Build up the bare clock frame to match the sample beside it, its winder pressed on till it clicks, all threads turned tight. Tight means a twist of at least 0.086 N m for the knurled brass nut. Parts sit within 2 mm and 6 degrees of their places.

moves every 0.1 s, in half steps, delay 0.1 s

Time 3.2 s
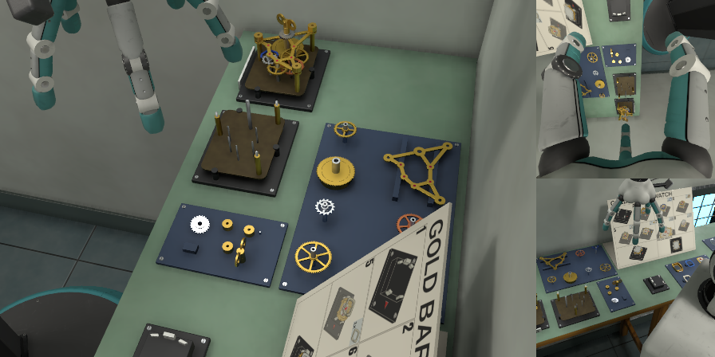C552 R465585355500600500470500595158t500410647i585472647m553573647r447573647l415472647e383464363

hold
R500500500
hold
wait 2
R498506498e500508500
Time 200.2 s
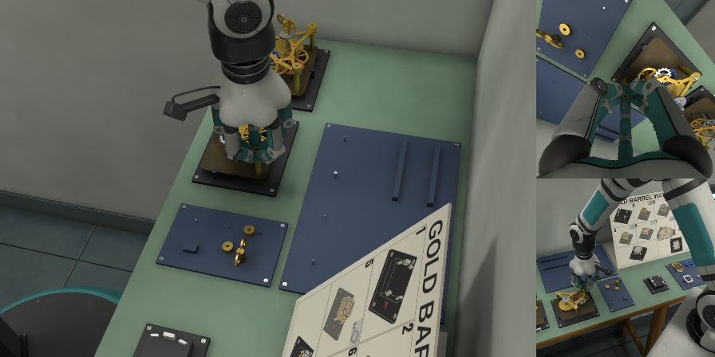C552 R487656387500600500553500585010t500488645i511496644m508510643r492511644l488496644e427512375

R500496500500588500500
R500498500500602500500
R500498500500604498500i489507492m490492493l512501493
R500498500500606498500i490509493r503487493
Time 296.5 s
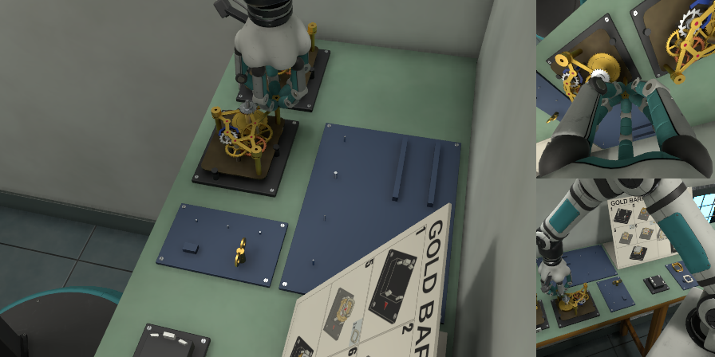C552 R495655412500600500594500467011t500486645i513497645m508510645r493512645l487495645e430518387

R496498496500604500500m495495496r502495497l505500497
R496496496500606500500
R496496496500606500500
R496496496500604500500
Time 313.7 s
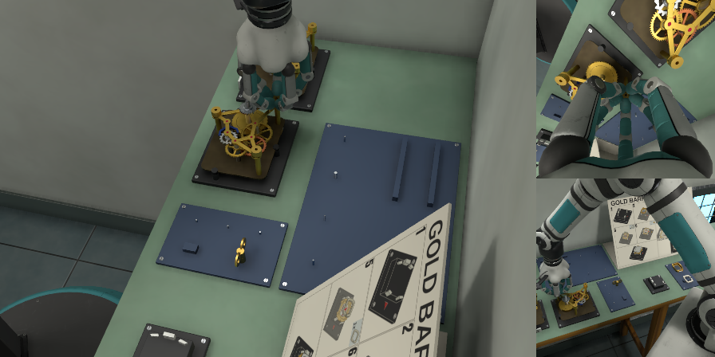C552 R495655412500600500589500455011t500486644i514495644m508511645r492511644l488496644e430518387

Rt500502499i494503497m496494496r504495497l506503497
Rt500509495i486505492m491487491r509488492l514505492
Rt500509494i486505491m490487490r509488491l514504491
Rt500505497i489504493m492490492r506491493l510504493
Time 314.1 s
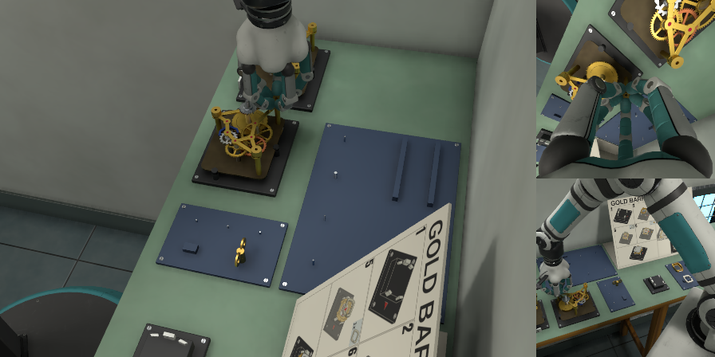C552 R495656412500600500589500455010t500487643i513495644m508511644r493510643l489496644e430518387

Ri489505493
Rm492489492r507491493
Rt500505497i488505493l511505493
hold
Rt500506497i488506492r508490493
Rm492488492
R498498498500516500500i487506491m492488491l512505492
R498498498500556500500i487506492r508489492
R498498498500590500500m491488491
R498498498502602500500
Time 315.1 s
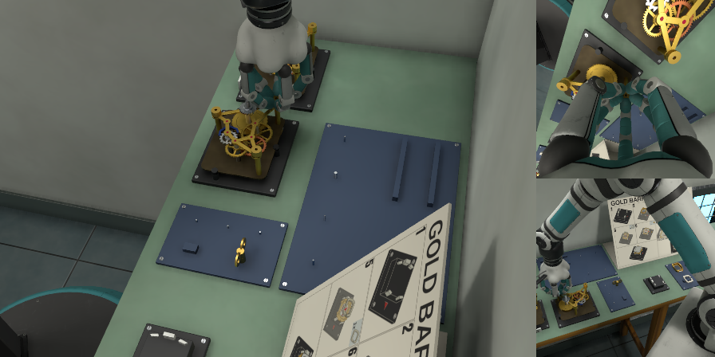C552 R495656412500600500573500432010t500487644i513495644m508510644r493510644l489496644e430518387

R498498498502604500500t500506496
R498498498500606500500
R498498496500606500500i487506491m491489491r508490492
R498498496500604500500
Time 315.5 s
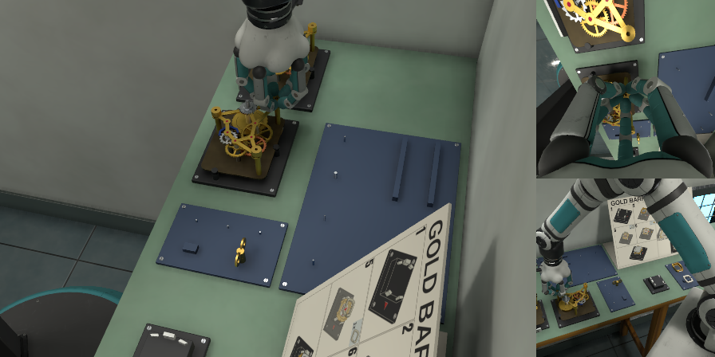C552 R495656412500600500503500400010t500487644i513495644m508510644r493510644l489496644e430518387

R498498496500604500500
R498498496500604500500m491490492
R498498496500602500500
R498498496500570500500
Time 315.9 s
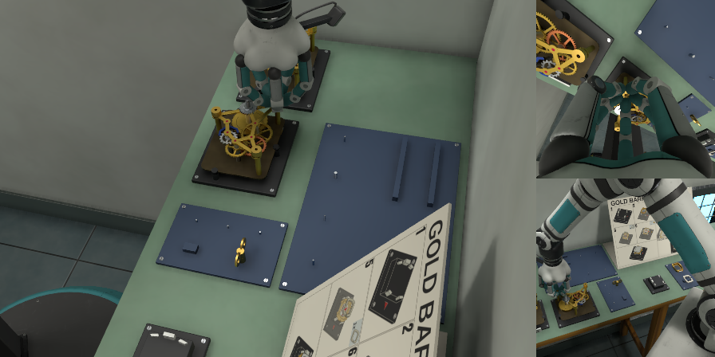C552 R495656412500600500431500427010t500486644i513495644m508510644r493510643l489496644e430518387

R498498496500528500500
hold
hold
Rt500504498i492504495m495494496r505494496l508503495
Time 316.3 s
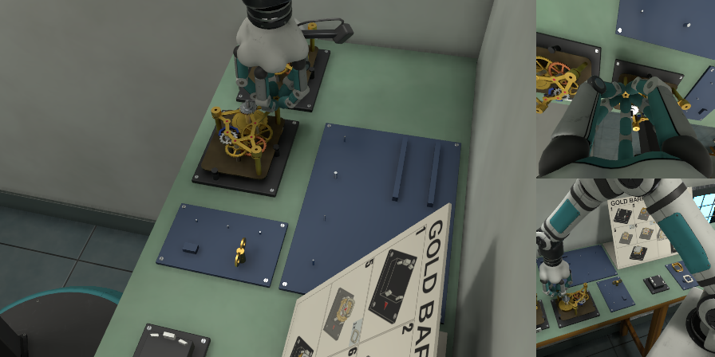C552 R495656412500600500417500444010t500486644i513495644m508510644r493510644l488496644e430518387

Rt500501499i499501499m499499499r501499499l501501499
Rt500499500i501500500m500501500r500501500l499500500
Rm500501500
Rt500499500i501500500m500501500r500501500
Rm501501500r499501500l500500499
Rt500497500i503499500m502502500r498502500l498499500
Ri502499500l497499500
Rl498500500
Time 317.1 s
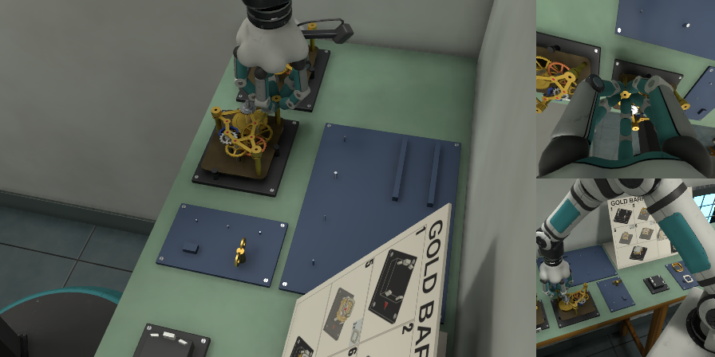C552 R495656412500600500417500444016t500483644i516494644m509512644r491512644l485494644e430518387

Ri501500500m501502500r499502500l498500500
R498498498500484500500t500498501i503499501m502504501r498504501l496499501
R498496498500444500500t500497502i504499502m503504502r497504502l496499502
R500494498500410500500t500496502i504499502m503504502r497504502l496499502
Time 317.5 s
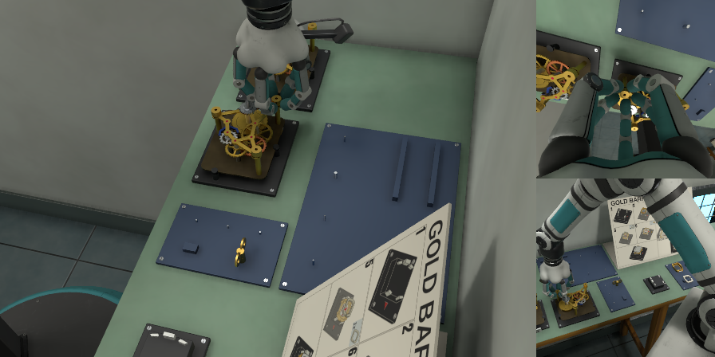C552 R495656412500600500423500436022t500480645i518493645m511515645r489514644l482494645e430518387

R498496498500396500500r498505502
R498498498500394500500
R498498498500396500500i501500500
R498498498502396500500l499500500
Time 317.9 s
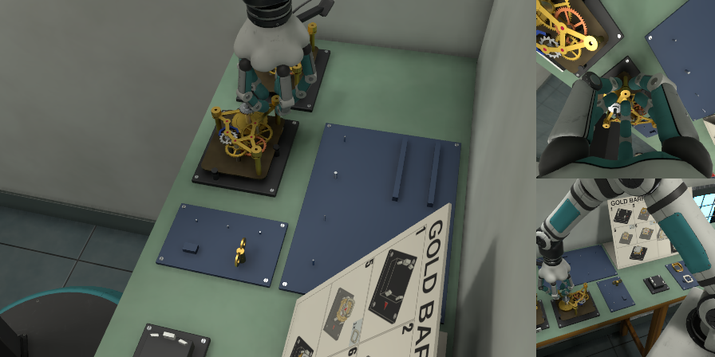C552 R495655412500600499490499400029t500477646i521493646m513518646r487518646l479493646e430518387

R500498498502396500500i501500500
R500498496500396500500
R498498496500394500500
R496500498500394500500l497501501
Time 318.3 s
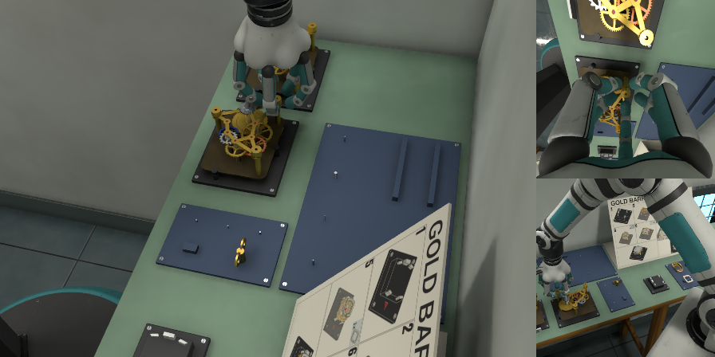C552 R495655412500600500564500423030t500477646i522493646m514518646r487519646l479493646e430518387

R498498498500396500500l499500500
R500498498500396500500l499500500
R500498498500396500500
R498498498500396500500
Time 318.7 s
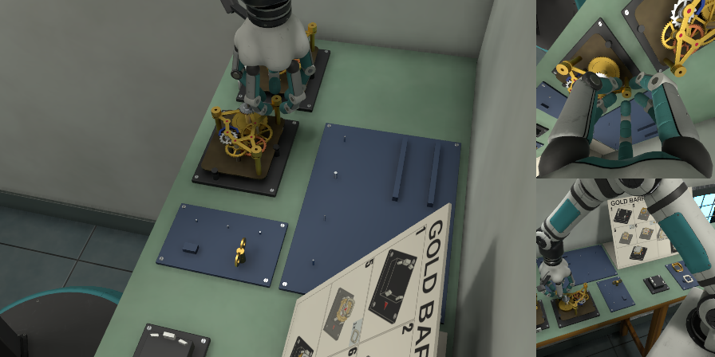C552 R495655412500600500600500491030t500477646i522493646m514518646r487519646l478493646e430518387

R498498498500396500500
R498498498500394500500
R498498498500394500500
R498498498500396500500
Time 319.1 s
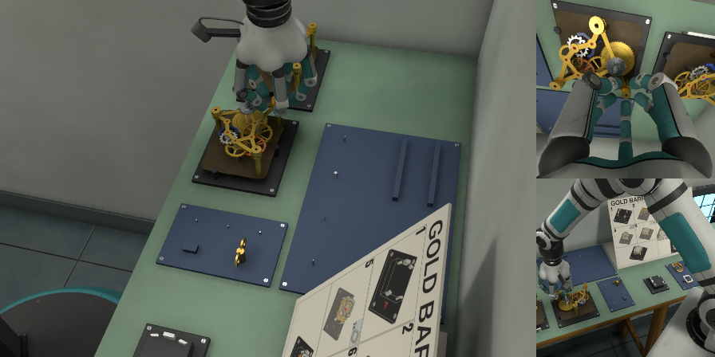C552 R495655412500600500576500565030t500477646i522493646m514518646r487519646l477493646e429518387

R500498498500396500500t500501500i499501500m499499500r501499500l502500500
R500498498500396500500t500503498i496502498m497496498r502496498l504501498
R498498498500396500500t500502500i498501500m499499500r501499500l501500500
R498500496500396500500t500500501i500498500
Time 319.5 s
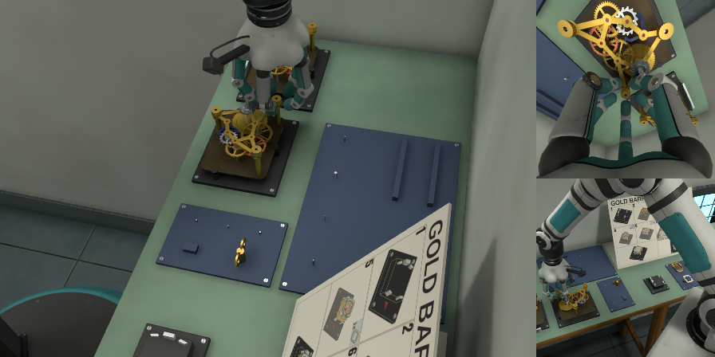C552 R495655412500600500508500600025t500479645i519495645m512516646r488517645l480494645e430518387

R498502496500408500500t500503499i496500498m497497498r502497498l504501498
R498500498500448500500t500508496i489503494m493490494r507490494l512504494
R498498498500484500500t500501500i501500501m500500501r500500501l500500501
Rt500501502i501500503m501501503r500500503l499500503
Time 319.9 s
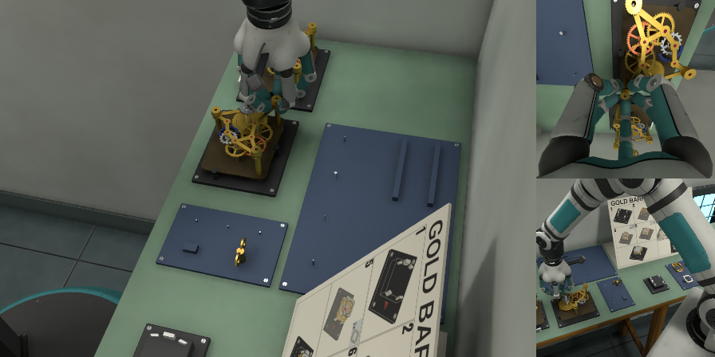C552 R495655412500600500457500590014t500484644i514495642m508511643r491512643l485495643e430518387

R498498498m504506503r496505503l493498503
Rt500503501i498501502
Rt500504500i496501500
Rt500504500i496501500
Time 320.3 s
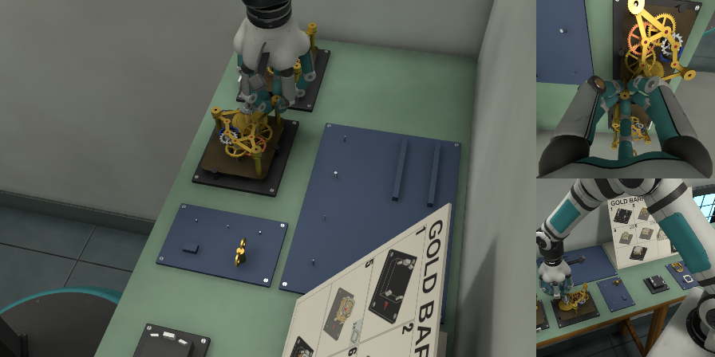C552 R495655412500600500457500590022t500484647i516495647m512517646r488517646l479493646e430518387

Rt500504498i494502497m496494498r505494497l507502498
Rt500508495i489504493m492488494r509488493l514504494
Rt500511493i485505490m489485491r511485491l518506491
Ri488504492m492490493l512504493
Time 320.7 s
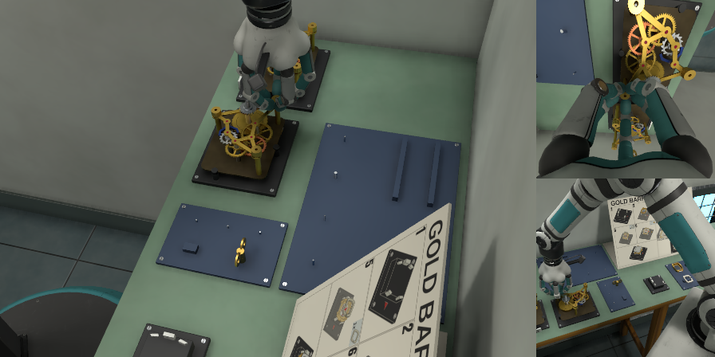C552 R495656412500600500457500590011t500488645i511497644m508510643r491513644l486495644e430518387

Rt500507496i492502495m496496497r505492496l507502496
Rt500506496i493502495m497497497r504493496l506502496
Rt500507496i491502495m496495497r505492495l508502496
Rt500506496i493502495m497496497r504493495l506502496
Ri492502495r505493495l507502496
R500496498500512500500i493502496r504493496l506502497
R500498498500552500500
R498498498500588500500t500506497l506501497
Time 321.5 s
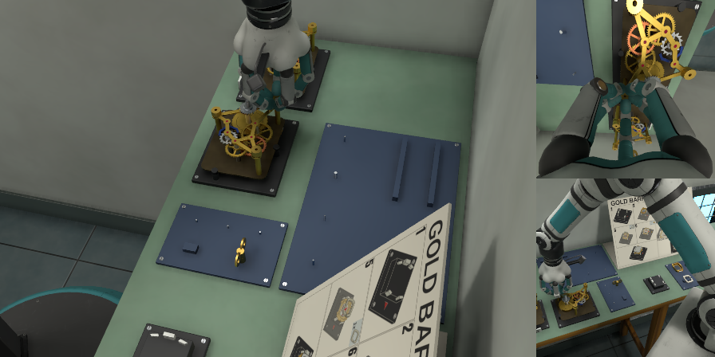C552 R495656412500600500465500594011t500488645i511496644m508510643r492512644l486495644e430518387

R498498498500602500500i492503495m495496496r505492495l507501496
R500498498500604500500t500508495i489504493m493493495r506490493l510502494
R500498498500604498500t500510494i487504492m492492494r507488492l512502493
R500498498500604498500l511502494
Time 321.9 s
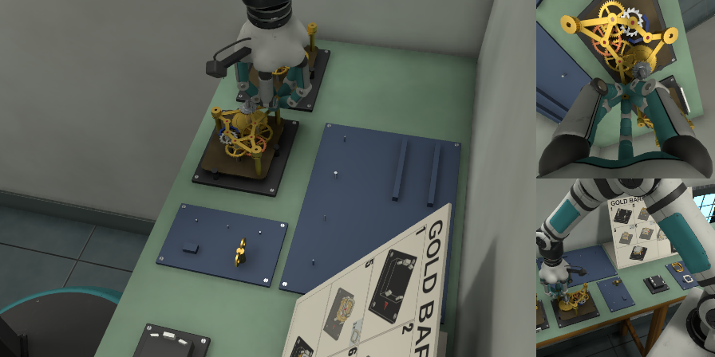C552 R495656412500600500539500592010t500488645i511496644m509509643r492512644l487495643e430518387

R500498496502606500500t500509495
R500498496502606500500i488505492
R500496496500604500500i488506492m491493493r505487492
R500496496500604500500
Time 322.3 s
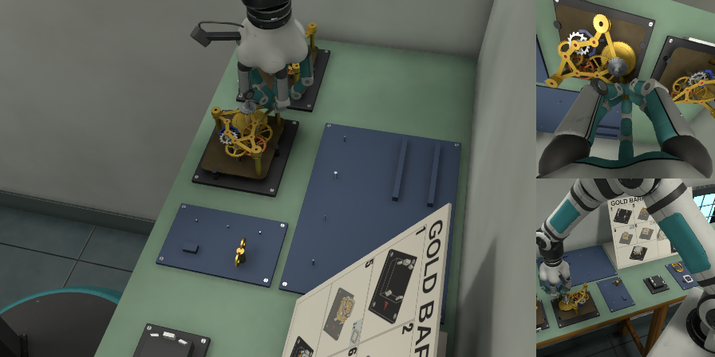C552 R495656412500600500593500537010t500488645i510495644m510508643r494513644l488495643e430518387

R498498496500574500500i489507492m489494493r503487493l509502495
R498498494500532500500
Ri490509492m488495493r502486492l510500494
hold
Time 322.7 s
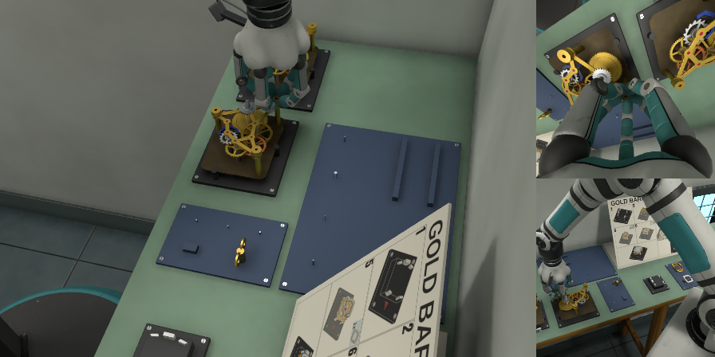C552 R495656412500600500600500494010t500488645i509494644m510508643r494513644l487496643e430518387

R498498494500500500500i490510492r501485492l511499494
R498498494500530500500
R498498494500574500500
R498498494500598500500t501509495m489495494r500484493
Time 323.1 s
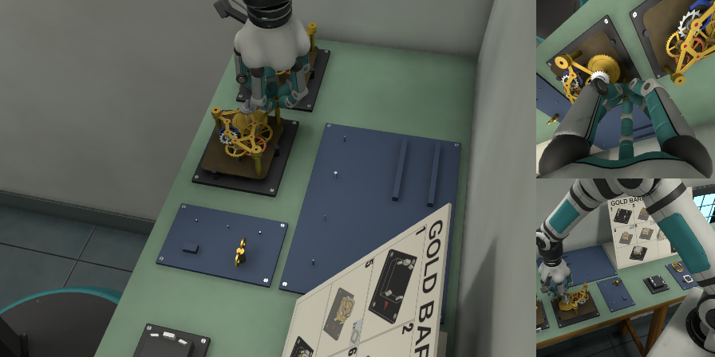C552 R495656413500600500595500469010t500489645i510495644m509508643r492512644l488493643e430518387

R498498494500604500500
R499498492500606500500t501509495i490509492m488496494r504486492l509503495
R499498492500606500500
R499498492500586500500t501508495m485497493r511491492l506504496
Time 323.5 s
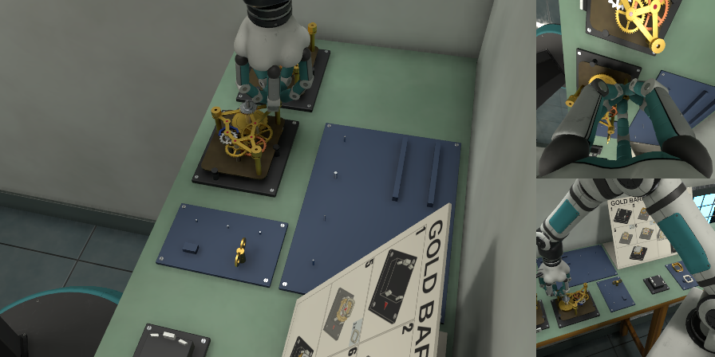C552 R495655413500600500545500411009t500490644i509495644m511507643r487506643l490493642e430518387

R497500492500544500500t501507495r512495493l506503496
Rt501506496i493506495m488496494r513499495l504502497
Rt500502499i497502499m497499499r509502499l500503499
Rt500499501i501500501m499502501r506505501l497502501
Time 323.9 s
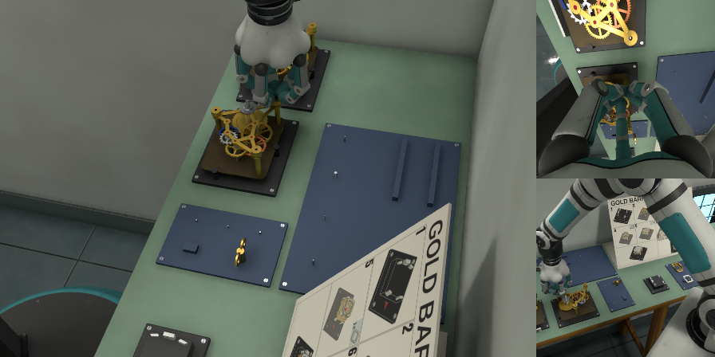C552 R495655413501600501527500404008t500490643i507496642m508508642r487505642l490494642e430518387

R495506490500520502500i501501501
R497506492500560502500
R496508494498592502500t500502499i499503500m499500500r502501500l501502500
R496508494498602500500i500505500m499499500r500499500
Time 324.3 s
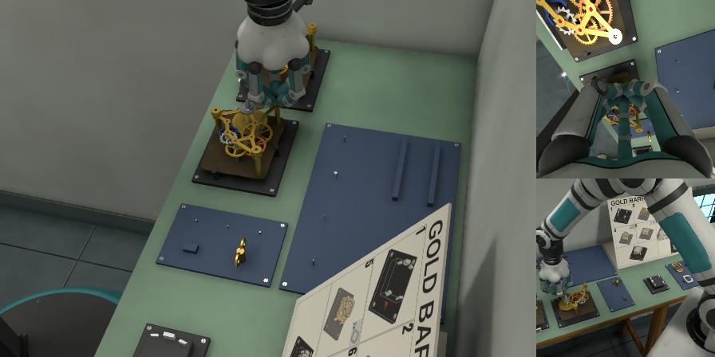C552 R495655412500600500487500401009t500488645i508494643m508510643r491509643l487495643e430518387

R494508494500604500500r499498500l501501500
R494508494500606502500r500497499
R492508493500596502500i501506500m499500500
R492508495500556502500i502505501
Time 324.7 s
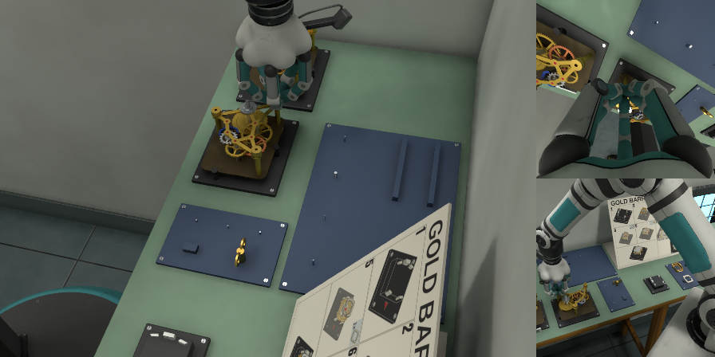C552 R495654412501600500422501437009t500489645i507495643m508509644r490510644l487496644e430518387

Ri502506500
hold
R492508495500500500500
Ri500504500
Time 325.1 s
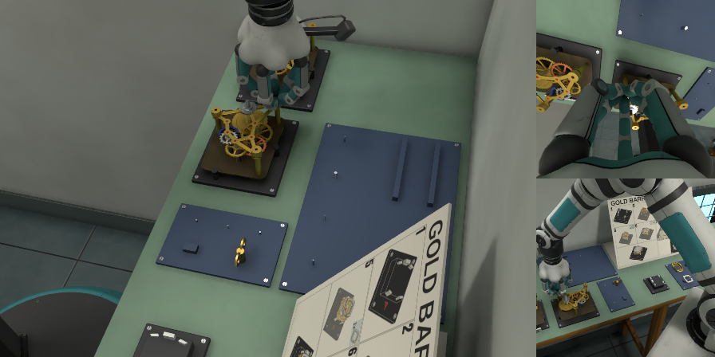C552 R495655412501600500417501444009t500489645i509497643m508509644r490510644l487496644e430517387

hold
Rt500501499i500503500
R494504498t500501500i500501500r500499500
Rt500499500i501500500m501500500r500501500l499500500
R494504498r499501500
Rt500499500i501500500m501501500r499501500l498500500
Rt500499500i502500500l498499500
Rt500496500i504500500m502503500r498503500l496499500
Rt500489500i511498502m505507501r495507501l492497501
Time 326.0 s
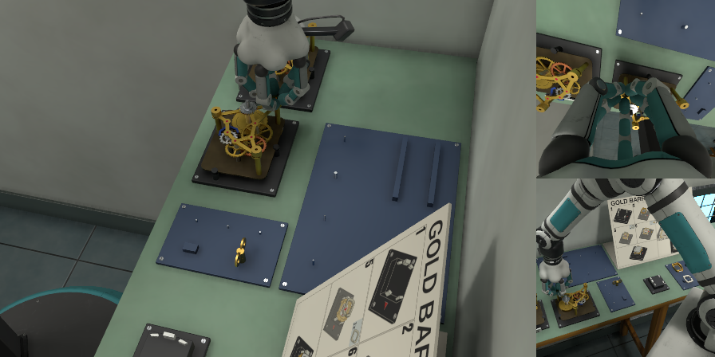C552 R495655412501600500417501444014t500486645i511496643m510511644r490512644l484495643e429517387

Rt500487501i514497503m505507502r495508502l492497502
Rt500492501i512497503m503506502r497506502l494498502
R498498496500490500500t500498501i505498502l497499502
R498498496500452500500i501499501m501502501r500502501
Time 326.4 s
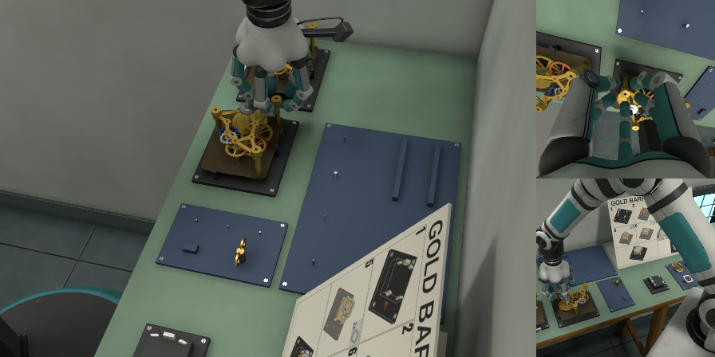C552 R495655412500600500419500442032t500474646i524493646m514518646r485519646l477492646e430518387

R498498498500414500500m500500501
R498500498500398500500i499500500m500501500
R498502496500394500500t500503499i495501498m497496498r504499499l505502498
R500500496500394500500t500507497i490503495m493491495r506492496l510504495
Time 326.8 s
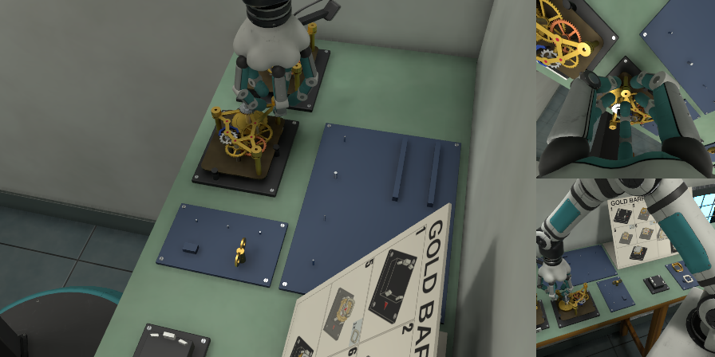C552 R495655412500600500476500403031t500476646i523492646m513518646r486519646l477492646e430518387

R498500498500398500500t500500501i500500501m500500501r500501501l500500501
R498500498500430500500t500501501i500500502m500501502r500500502l499500502
R498498498t500503502i499501503m499499503r501499503l501500503
Rt500508501i493502501m498497501r504494501l507502501
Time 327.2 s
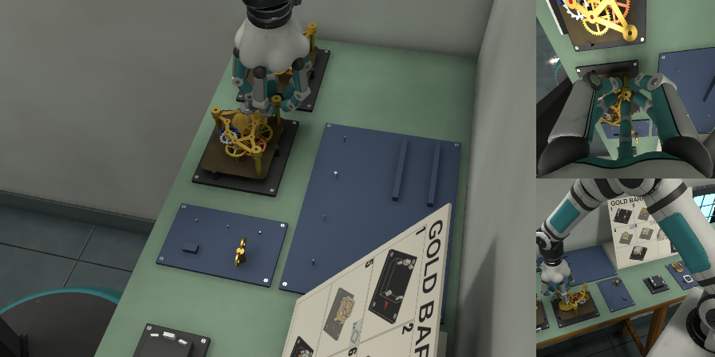C552 R495655412500600500527500404025t500479647i520493647m511516647r488517647l480494646e430518387

Rt500505500i495502500m497496500r503496500l505501500
Rt500505500i494502500m497496500r504495500l506502500
Rt500504498i495502497m497495497r503496497l505502497
Rt500508496i489504494m494491494r507491494l510504494
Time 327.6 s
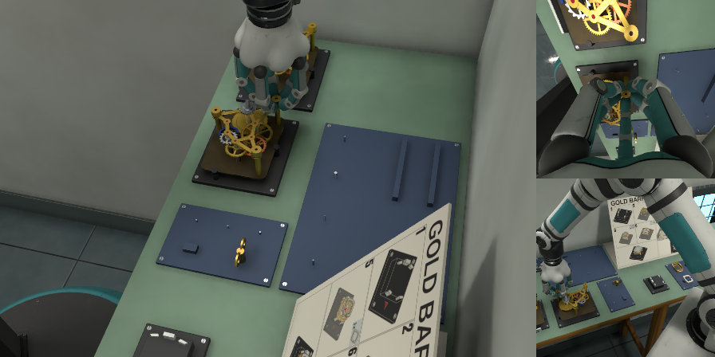C552 R495655412500600500526500404013t500485647i514495647m508512647r492511647l487496646e430518387

Rt500511493i485505490m491487490r509488490l514505491
Rt500511493i485505490l513504492
Rt500508496i488503493m493491494r506492495l509502495
Rt500508496r506493495
Rm494490494
R498498498500502500500t500508495
R498498498500534500500
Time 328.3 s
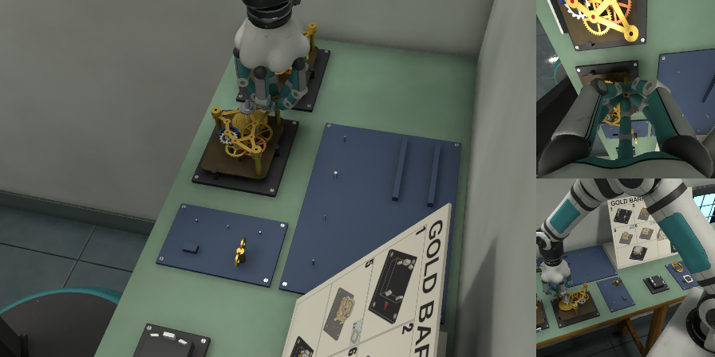C552 R495656412500600500526500403010t500487646i514496646m508511646r493509645l489496645e430518387

R498498498500576500500
R498498498500600500500
R498498496500604500500t500509495i487507492m492490493r505490494l511500494
R498498496500604498500t500508496i490509493m491493494r502490495l510498495
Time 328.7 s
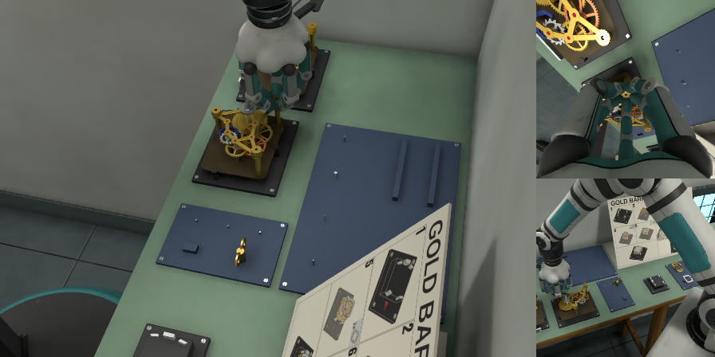C552 R495656412500600500470500405010t500487646i512492646m510509646r496511645l488499645e430518387

R498498496500606498500t500509495i490510492m489494493r502489494l511497494
R498498498500582500500t500511494i488511491m487493492r503486492l515497492
R498498498500540500500t500513492i487512490m487491491r504485491l517495491
R498498498m487492491r502485491l518495490
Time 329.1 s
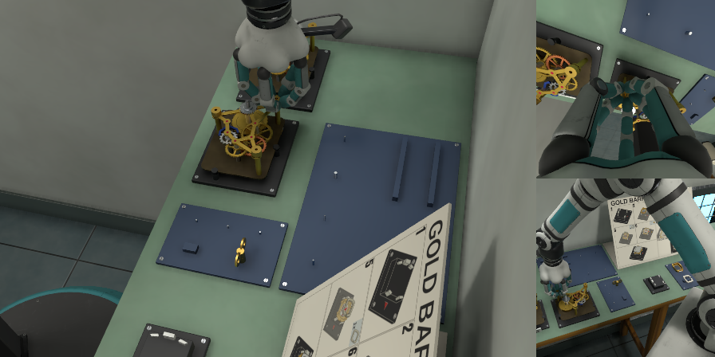C552 R495656412500600500418500443009t500486646i512495645m509508645r496511645l487499645e430518387

Rm487493492r502484492
Ri487509491r501484492
Rt500507496i493505496m493496496r502492496l510499495
R498496498t500499500i500500501m500499500r501500500l500501500
Ri501500500m501500500r500501500
R498496498m500501500r499500500l499500500
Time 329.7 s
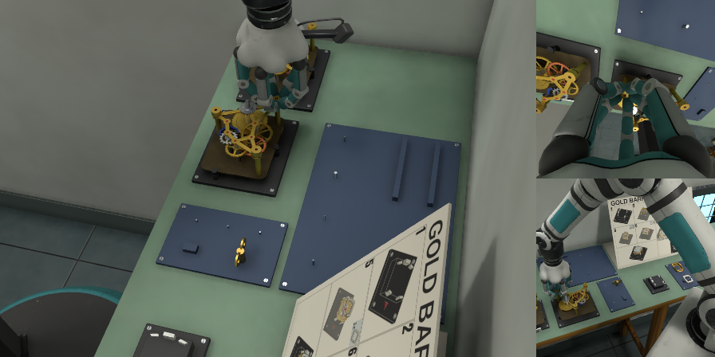C552 R495655412500600500417500444011t500485646i513494646m510508645r497512645l486497646e430518387

Rt500500499i501500498r498500499
Rt500499499i501500499m500502499r498500499l499499499
Rt500495499i505499499m502505499r496504499l496498499
Rt500494500i505499501m502507500r494505501l495498500
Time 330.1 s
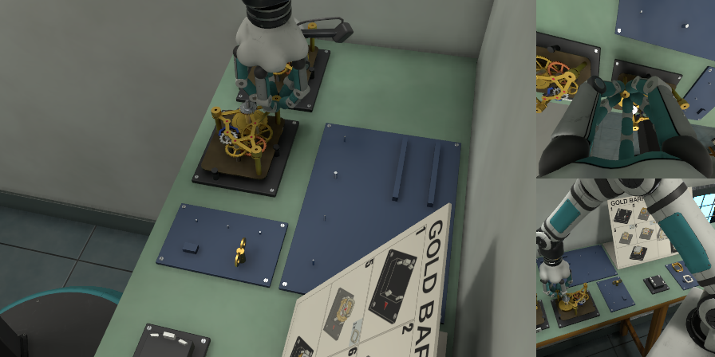C552 R495655412500600500417500444015t500483645i515494645m511510644r494514644l484496645e430518387

R498492498t500496501i505499502m502506502r494504502l496498501
R498486498m501504502
R498472496i502500501m501502501l499499501
R498458496500498500500t500499501i502500501m501502501r498501501l498499501
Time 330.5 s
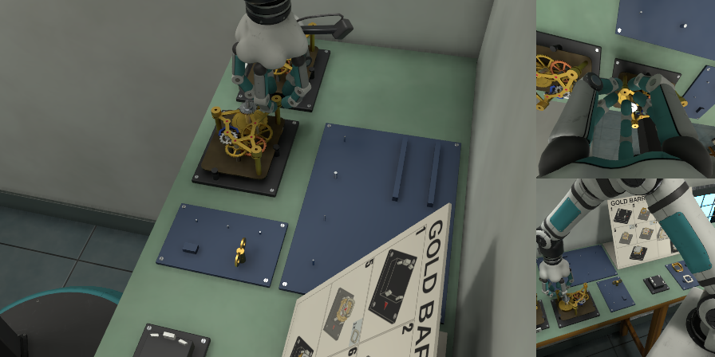C552 R495652412500600500417500444026t500479646i519493646m512516646r489517646l480494646e428516386

R495456482500482500500t500499500i502500500
R490464463500460500500i501500500l499499500
R486478443500440500500t500498500i502500500m501502500r498502500l498499500
R483490427500424502500m501502500
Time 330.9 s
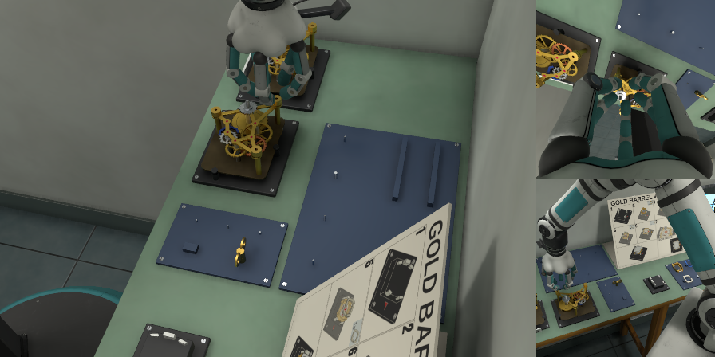C552 R493645405501600500436500423029t500477647i521493647m513518647r487518647l479493647e423511382

R479498420500416502500t500498500i503499500m501503500l497499500
R479500418500414500500t500498500m501502500r499502500
R479502420500412500500t500499500r499501500
R479504420500412500500t500497500i503499500m502502500r498502500l497499500
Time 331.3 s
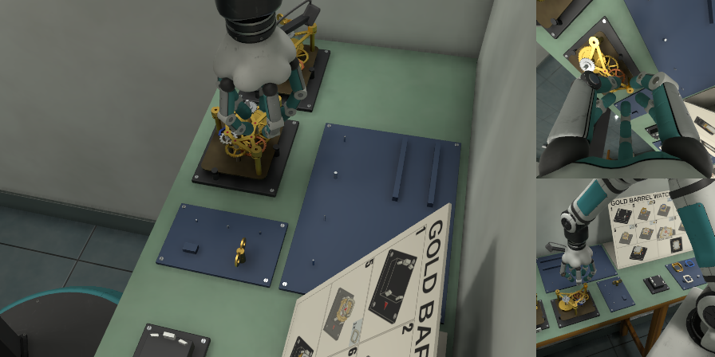C552 R489645388500600500495500400034t500475647i524492647m514520647r485520646l476492647e421507374

R479504422500414500500t500498500l498499500
R481506423498416500500t500498500m502502500r499502500l498499500
R481514423498416500500t500498500i502499500m501502500r499502500l498499500
R481520425500416500500t500499500l499500500
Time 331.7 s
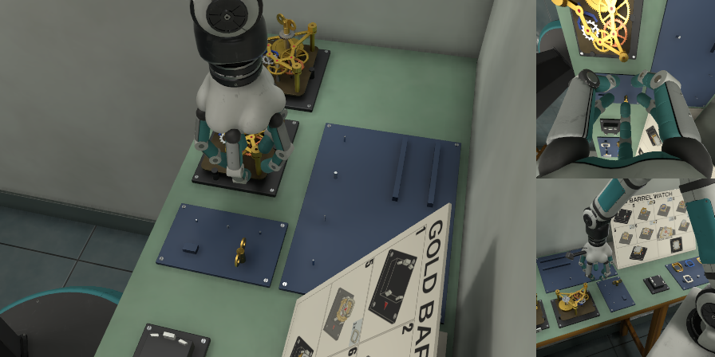C552 R485647371500600500556500417039t500472647i526491647m516522647r484522646l474491647e420506367

R479530424500416500500t500497500i503499500m501502500r498502500l497499500
R479542422498416500500t500499500i501500500m500501500r500501500l499500500
R482544435498428500500t500498500i502500500m502502500r499502500l498499500
R487540453498448500500i501500500
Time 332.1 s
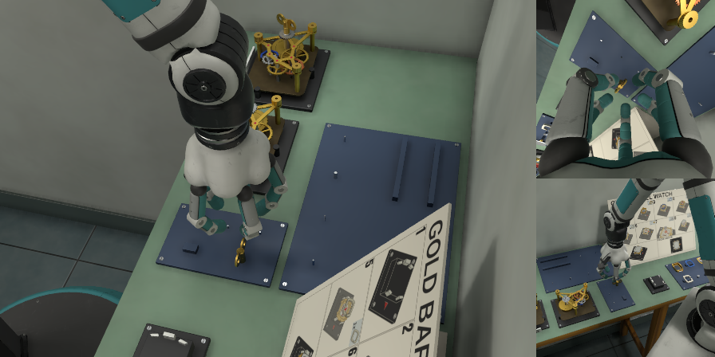C552 R481656355500600500593500463043t500470647i528491647m517524647r483524646l472491647e424509360

R492528475498470500500m501501500r499501500
R497516492l499500500
R498506498
R498502500
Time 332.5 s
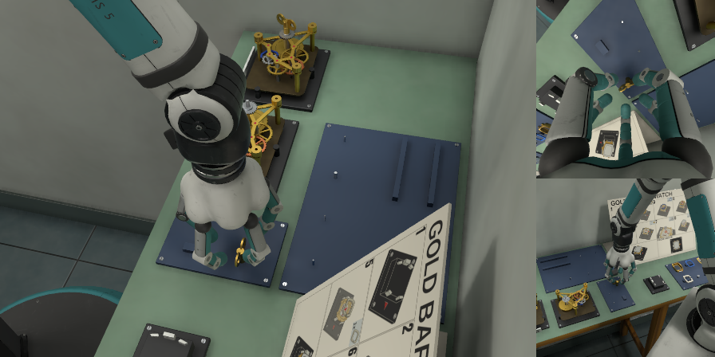C552 R481660352500600500597500475045t500469647i529491647m518525647r482525647l471490647e426511358

hold
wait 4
R498498502
hold
hold
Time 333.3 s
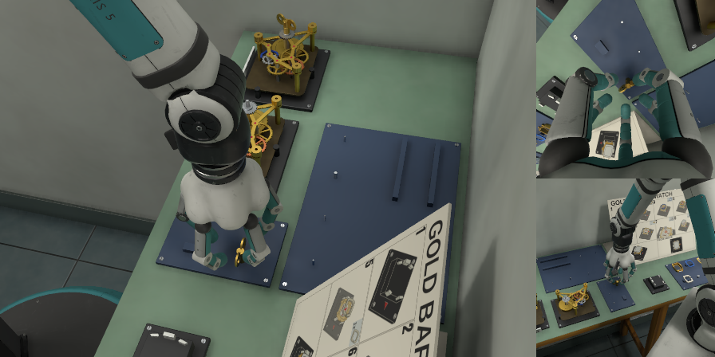C552 R480660352500600500597500475045t500469647i529491647m518525647r482525647l471490647e427511358

R498504500t500501500i499500500m499499500l501500500
R500512500502502500500t500503499i496501499m497497499r502497499l504501499
R500520500502504500500t500506498i492503497m495493497r505493497l509503497
R500524502500504500500t500503500i498501500m499498500r501498500l502501500
